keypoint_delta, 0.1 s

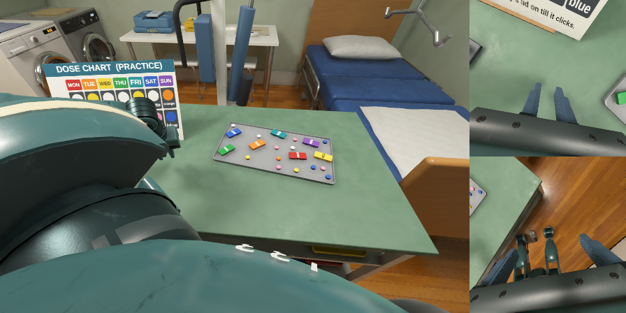R 372 155 38, 0 100 0, 71 0 -71, 110. L -215 439 418, -8 94 33, 97 -1 25, 25. Base. Head 45 47. Camera 500, 0 73 68, 100 0 0

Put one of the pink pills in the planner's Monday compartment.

R500500500 L552500498504500497503501497 B500500500
